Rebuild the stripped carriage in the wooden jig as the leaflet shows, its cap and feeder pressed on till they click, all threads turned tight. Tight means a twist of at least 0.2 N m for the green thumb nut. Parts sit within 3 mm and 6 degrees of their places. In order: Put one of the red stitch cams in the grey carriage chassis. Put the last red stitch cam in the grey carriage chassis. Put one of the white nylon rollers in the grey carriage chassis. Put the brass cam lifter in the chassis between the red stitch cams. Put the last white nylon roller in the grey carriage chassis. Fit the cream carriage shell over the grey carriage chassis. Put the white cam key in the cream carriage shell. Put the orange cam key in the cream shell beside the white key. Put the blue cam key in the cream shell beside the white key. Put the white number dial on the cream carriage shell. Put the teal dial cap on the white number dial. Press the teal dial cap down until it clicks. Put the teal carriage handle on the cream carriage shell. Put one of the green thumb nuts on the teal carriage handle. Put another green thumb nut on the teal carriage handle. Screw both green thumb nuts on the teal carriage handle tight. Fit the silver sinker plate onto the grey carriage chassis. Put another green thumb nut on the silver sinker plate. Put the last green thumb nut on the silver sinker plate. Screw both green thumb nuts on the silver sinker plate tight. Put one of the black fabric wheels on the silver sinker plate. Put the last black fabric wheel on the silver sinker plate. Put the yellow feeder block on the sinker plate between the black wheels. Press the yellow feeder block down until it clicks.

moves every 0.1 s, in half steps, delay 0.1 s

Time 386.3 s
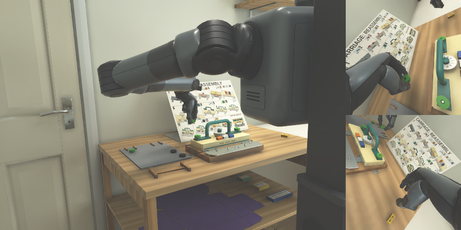C510 R615556554500600500414500552032t517523624i526570625m506571625r487540566e688517471 L521555535500600501461501408017t517475624i525439625m506444625r486458556e461507438

L589460464497518499500e508482525
L589460464499518498500
L588460462500520500500
L588460462500520500500t501490498m500504498
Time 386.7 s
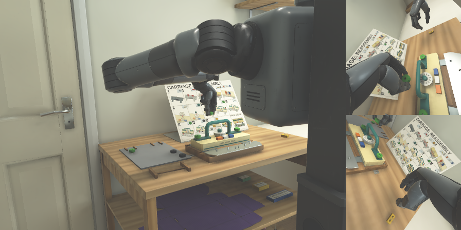C510 R615556554500600500414500552032t517523624i526570625m506571625r487540566e688517471 L540546527500600501448501414017t517475624i525439625m506444625r486458556e463505443

L587460465497520499500t501491498i500506498m500503498
L589460464497520499500
L589458464500518500500
L588464462500518500500m500503499
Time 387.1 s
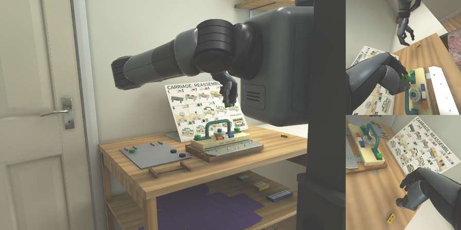C510 R615556554500600500414500552032t517523624i526570625m506571625r487540566e688517471 L559536519500600500436500423017t517475624i525439625m506444624r486458556e468503451

L583490465500518500500e538492544
L573522467500516500500e536502536
L546560481499510498500
L516592492499504498500
